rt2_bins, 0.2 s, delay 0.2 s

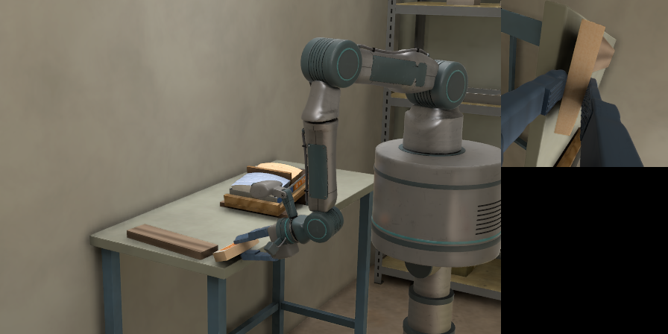R 237 485 43, 88 30 -38, 36 12 93, 23. Camera -1168 1606 704, 75 -61 -25, -63 -77 1

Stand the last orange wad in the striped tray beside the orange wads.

0 132 123 139 128 135 125 252
